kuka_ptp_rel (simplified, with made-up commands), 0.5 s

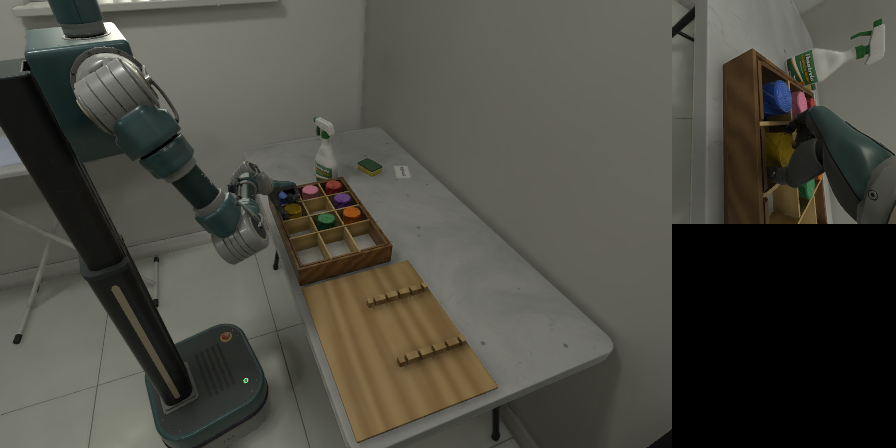R joints 22 18 -72 96 -18 -69 33, 444 41 73, 29 -36 -88, 80 60 2, 36, tips 15 12 125, 15 81 126, 6 44 74, -10 40 66, -21 39 59. Torso joints 833. Base. Camera 47 -879 815, 41 66 -63, 85 -53 0

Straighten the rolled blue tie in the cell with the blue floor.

PTP_REL {A1 0.82, A2 0.68, A3 1.09, A4 5.05, A5 2.01, A6 -4.11, A7 -2.62}
GRIP(38.9)
